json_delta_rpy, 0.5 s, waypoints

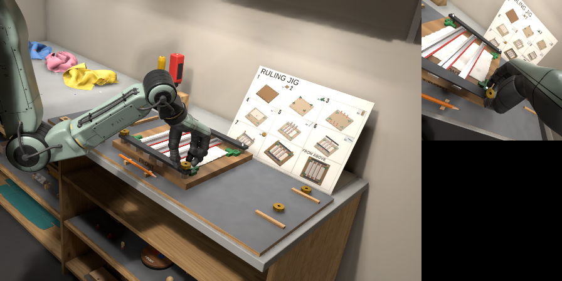R 453 -244 844, -2 0 -100, 99 -13 -2, 30, tips 20 32 148, 31 81 150, 8 81 150, -13 50 75. Base. Camera -349 -937 1406, 72 55 -42, 64 -76 12

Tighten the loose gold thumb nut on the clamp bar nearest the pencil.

{"arm": {"position": {"x": 0.0, "y": -2.1, "z": -3.5}, "rotation": {"roll": 0.3, "pitch": -0.2, "yaw": 35.6}, "thumb": {"thumb_x": -0.3, "thumb_y": 0.0, "thumb_z": -0.1}, "index": {"index_x": -0.2, "index_y": -0.1, "index_z": -0.1}, "middle": {"middle_x": 0.0, "middle_y": 0.6, "middle_z": -0.7}, "ring": {"ring_x": 0.0, "ring_y": -1.9, "ring_z": 4.7}}, "base": {"forward": 0.2, "left": 0.0, "turn_left": 0.0}}
